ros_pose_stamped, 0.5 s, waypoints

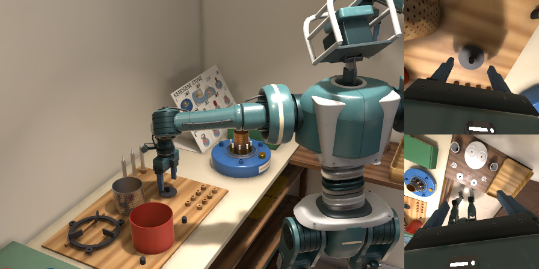R 524 -243 517, 0 0 -100, 0 -100 0, 110. L 340 542 67, 0 1 -100, 81 -59 -1, 78. Base. Camera -1281 575 1101, 88 -9 -46, -12 -99 -3
right_pose: {position: {x: 0.5242, y: -0.2426, z: 0.5170}, orientation: {x: -1.000, y: 0.000, z: 0.000, w: 0.000}}
right_gripper: {position: 0.1100}
left_pose: {position: {x: 0.3402, y: 0.5421, z: 0.0665}, orientation: {x: -0.892, y: -0.452, z: 0.001, w: 0.004}}
left_gripper: {position: 0.0781}
base: {forward: 0.0000, left: 0.0000, turn_left: 0.000}

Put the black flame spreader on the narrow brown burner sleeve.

right_pose: {position: {x: 0.5241, y: -0.2425, z: 0.5170}, orientation: {x: -1.000, y: 0.000, z: 0.000, w: 0.000}}
left_pose: {position: {x: 0.3396, y: 0.5435, z: 0.0559}, orientation: {x: -0.890, y: -0.456, z: 0.000, w: 0.005}}
left_gripper: {position: 0.0381}
base: {forward: 0.0002, left: 0.0000, turn_left: 0.000}
